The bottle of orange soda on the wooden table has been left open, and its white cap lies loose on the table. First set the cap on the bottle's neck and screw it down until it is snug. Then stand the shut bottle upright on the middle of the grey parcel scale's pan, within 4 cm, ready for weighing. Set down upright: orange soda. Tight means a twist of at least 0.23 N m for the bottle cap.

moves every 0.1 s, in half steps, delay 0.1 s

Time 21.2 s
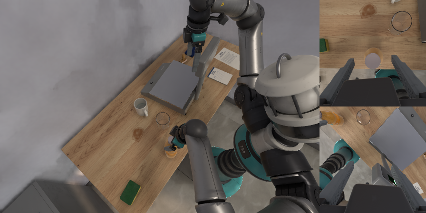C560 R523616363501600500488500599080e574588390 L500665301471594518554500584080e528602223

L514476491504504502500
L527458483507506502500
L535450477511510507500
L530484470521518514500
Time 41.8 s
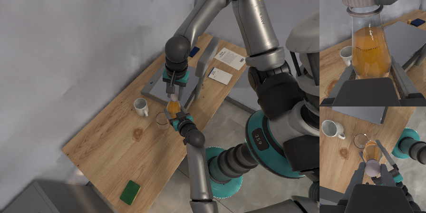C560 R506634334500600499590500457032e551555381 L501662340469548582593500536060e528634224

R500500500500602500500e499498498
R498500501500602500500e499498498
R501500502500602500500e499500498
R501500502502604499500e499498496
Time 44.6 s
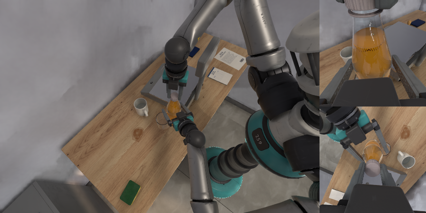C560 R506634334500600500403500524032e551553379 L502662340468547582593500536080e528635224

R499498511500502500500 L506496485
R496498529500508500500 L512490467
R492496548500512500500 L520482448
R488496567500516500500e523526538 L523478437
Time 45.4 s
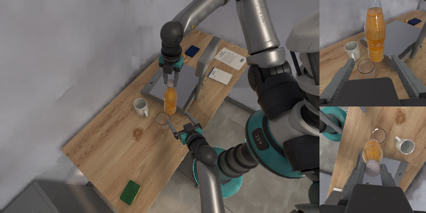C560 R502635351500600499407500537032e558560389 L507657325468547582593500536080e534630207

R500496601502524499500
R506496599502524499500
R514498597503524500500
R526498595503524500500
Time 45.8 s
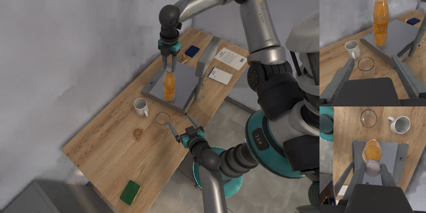C560 R501635375500600499417501555032e565567396 L509656321468547582593500536080e535629205

R536496589501524502500
R543496584500522500500 L502498499
R546498579502522499500
R540508565502518499500
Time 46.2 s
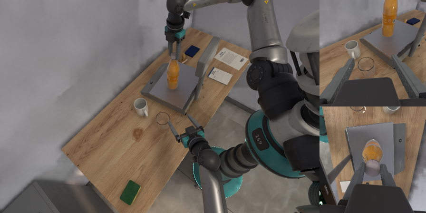C560 R508635394500600499427500568032e576571399 L509656322468547582593500536080e535629205

R527522545503512500500 L500500500
R513530523500506500500
R505524506
R502514499
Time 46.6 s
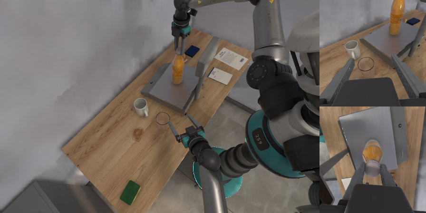C560 R514640404500600500434500575032e581571400 L509655322468547582593500536080e535629205

R499508498
R500506500
hold
hold
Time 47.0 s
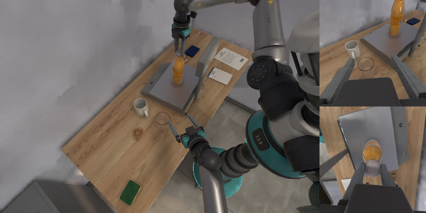C560 R514642404500600500434500575032e581572400 L509655321468547582593500536080e535629205

R500506500500500500533
hold
hold
hold
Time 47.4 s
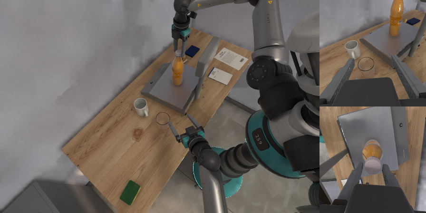C560 R514642404500600500434500575046e581572400 L509656322468547582593500536080e535629205

hold
hold
R500494500
R500484500
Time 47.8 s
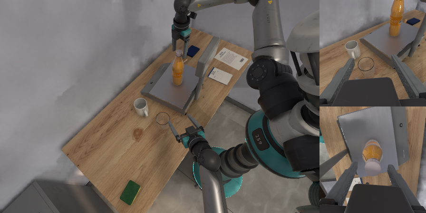C560 R514642404500600500434500575065e581572400 L509655321468547582593500536080e535629205

R500468500
R497448497e502492496
R494434492
R489426486
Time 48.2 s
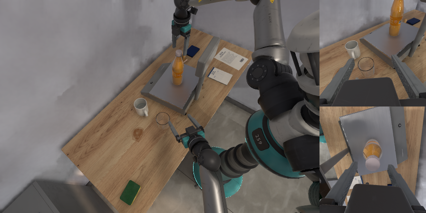C560 R514636404500600500434500575065e581570399 L509655321468547582593500536080e535629205

R485428484
R483436483
R487452487
R494468492
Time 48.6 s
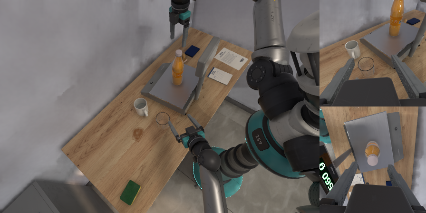C560 R511621401500600500434500575065e578566397 L509655321468547582593500536080e535629205

R496484495
R499494498
hold
hold
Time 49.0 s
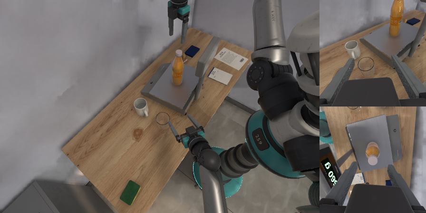C560 R510616400500600500434500575065e577564395 L509655321468547582593500536080e535629205

hold
hold
hold
hold
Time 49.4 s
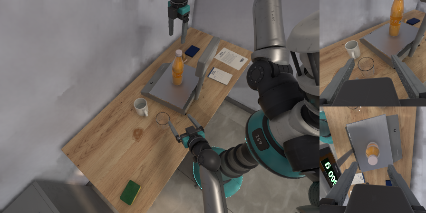C560 R510616400500600500434500576065e577564395 L509655321468547582593500536080e535629205

hold
hold
hold
hold
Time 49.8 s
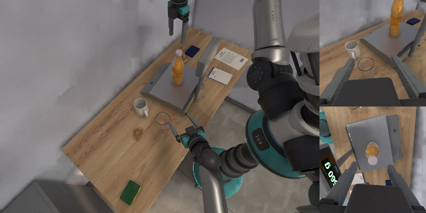C560 R510616400500600500434500576065e577564395 L509655321468547582593500536080e535629205

done
